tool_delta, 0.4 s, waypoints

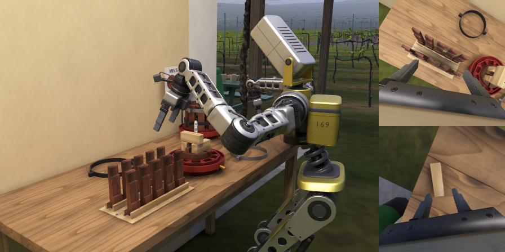R 397 506 2058, 24 97 0, 3 -1 -100, 50. L -85 313 1215, -41 90 16, 37 0 93, 110. Base. Camera 598, 0 26 97, 100 1 0

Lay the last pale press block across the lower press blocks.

R508489517497502510500 L500500500
